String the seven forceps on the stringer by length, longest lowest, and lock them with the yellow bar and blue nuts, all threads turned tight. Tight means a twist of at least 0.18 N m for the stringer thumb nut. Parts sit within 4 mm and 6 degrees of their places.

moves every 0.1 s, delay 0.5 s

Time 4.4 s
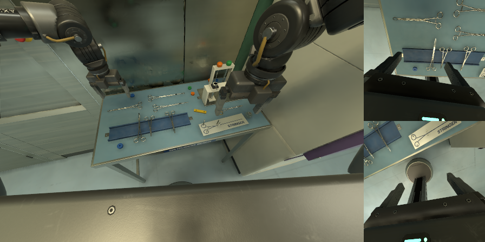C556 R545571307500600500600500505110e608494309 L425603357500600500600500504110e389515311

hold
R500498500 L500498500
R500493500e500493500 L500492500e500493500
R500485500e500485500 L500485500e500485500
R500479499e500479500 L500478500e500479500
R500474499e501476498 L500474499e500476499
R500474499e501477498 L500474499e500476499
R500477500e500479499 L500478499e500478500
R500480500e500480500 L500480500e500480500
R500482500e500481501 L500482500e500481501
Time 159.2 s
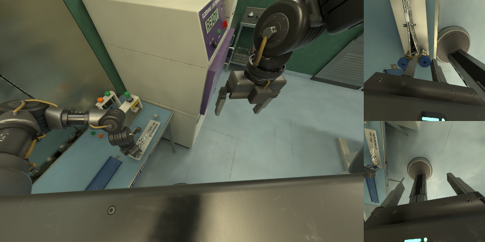C556 R545571307500600500600500505110e608494309 L439667309499600500577501436035e383575308

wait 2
L500500500500504500500
L500500500500524500500e501496502
L500500500500544500500
L500500500500554500500
L500500500500556500500e501495503
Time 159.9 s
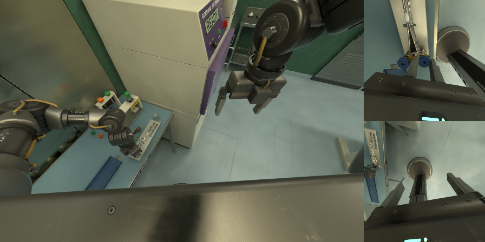C556 R545571307500600500600500505110e608494309 L439667309500600500577500436027e383575308

L500500500500556500500
L500500500500557500500
L500500500500557500500
L500500500500557500500e503494504
L500500499500557500500
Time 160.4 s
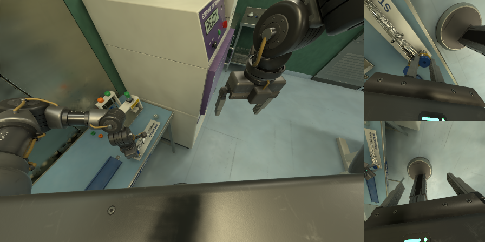C556 R545571307500600500600500505110e608494309 L439667309500600500514500401027e384573309

L500500499500556500500
L500500499500557500500
L500500499500557501500e502495504
L500500499500557501500
L500500500500554501500
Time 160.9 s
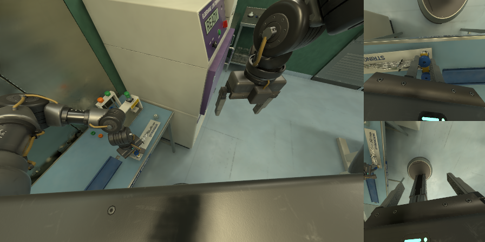C556 R545571307500600500600500505110e608494309 L439667309500600500422500438027e385570310

L500500500500541501500e502495504
L500500500500527501500
L500500499500516501500
L500500499500510500500
L500500499500507500500
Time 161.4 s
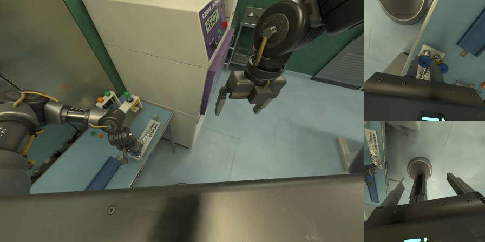C556 R545571307500600500600500505110e608494309 L439667309500600500406500535027e385569311

L500500499500506500500
L500500500500506500500
L500500500500507500500
L500500500500507500500
L500500500500507500500
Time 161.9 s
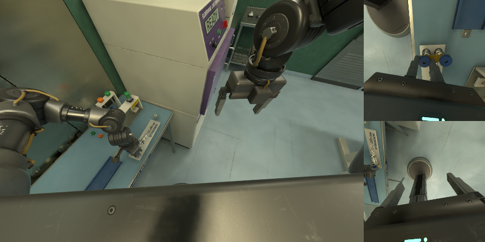C556 R545571307500600500600500505110e608494309 L439667309500600500421500561027e386568312

L500500499500507500500
L500500499500507500500
L500500499500507500500
L500500499500507500500
L500500500500512500500
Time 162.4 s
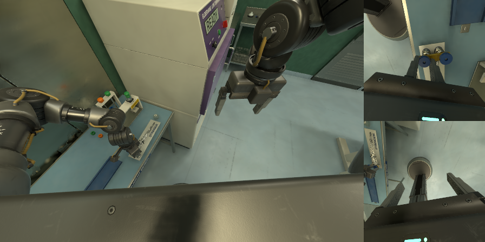C556 R545571307500600500600500505110e608494309 L439667309500600500429500570027e386567312

L500500500500517500500
L500500500500519500500
L500500500500519500500
L500500499500514500500e502495503
L500500499500510500500
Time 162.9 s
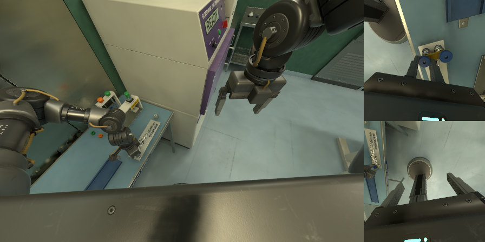C556 R545571307500600500600500505110e608494309 L439667309500600500439500580027e386567312

L500500499500508500500
L500500500500507500500
L500500500500507500500
L500500500500507500500
L500500500500507500500
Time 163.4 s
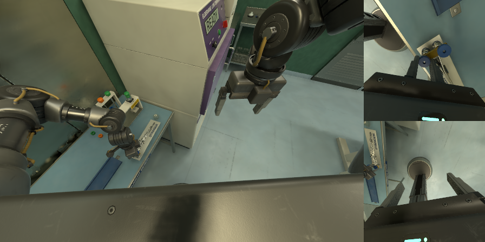C556 R545571307500600500600500505110e608494309 L439667309500600500463500593027e387566313

L500500500500507500500
L500500500500507500500
L500500500500507500500
L500500500500507500500
L500500500500508500500
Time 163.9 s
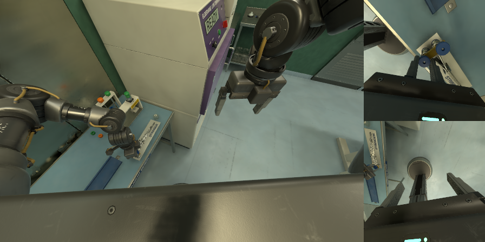C556 R545571307500600500600500505110e608494309 L439667309500600500474500597027e387566313

L500500500500512500500
L500500500500517500500
L500500500500519500500
L500500500500519500500
L500500500500499500500
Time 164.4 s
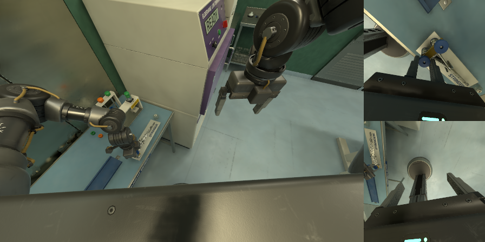C556 R545571307500600500600500505110e608494309 L439667309500600500486500599027e387565313

hold
hold
L500500500500498500500
hold
L500500500500499500510
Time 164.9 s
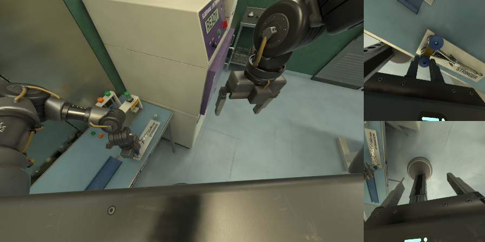C556 R545571307500600500600500505110e608494309 L439667309500600500505500600027e387565313

L500500500500499500508
hold
hold
L500499500
L500491500
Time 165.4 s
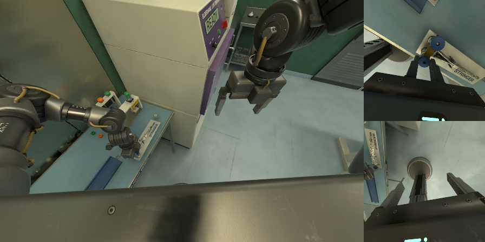C556 R545571307500600500600500505110e608494309 L439667309500600500503500600028e387565313

L500479500
L504470499
L511466499500500500540
L525466498500500500540
L538470498500500500539e542478524
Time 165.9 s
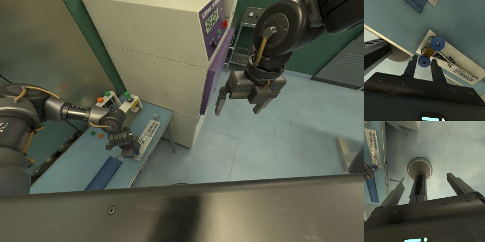C556 R545571307500600500600500505110e608494309 L439666309500600500503500600035e387564313

L547476497e554479527
L548481497e553484523
L539485497
L527490498
L513495499
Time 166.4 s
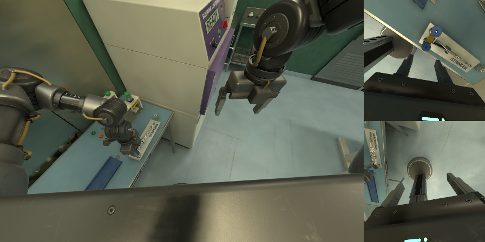C556 R545571307500600500600500505110e608494309 L449649308500600500502500600069e396553320

L504498500
L500500500
hold
hold
hold
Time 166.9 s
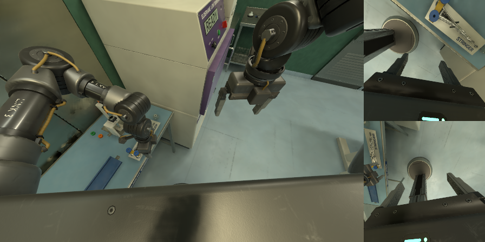C556 R545572307500600500600500505110e607494309 L466642307500600500502500600080e415548328

hold
hold
hold
hold
hold
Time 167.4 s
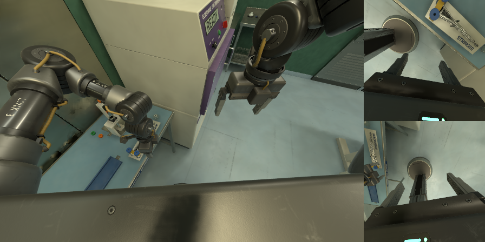C556 R545572307500600500600500505110e608494309 L467642307500600500502500600080e416548328

hold
hold
hold
hold
hold
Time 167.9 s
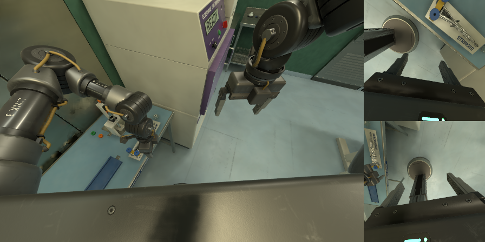C556 R545571307500600500600500505110e608494309 L467642307500600500502500600080e416548328

hold
hold
hold
hold
hold
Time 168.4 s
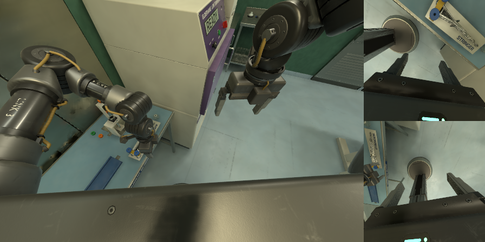C556 R545571307500600500600500505110e608494309 L467642307500600500502500600080e416548328

done
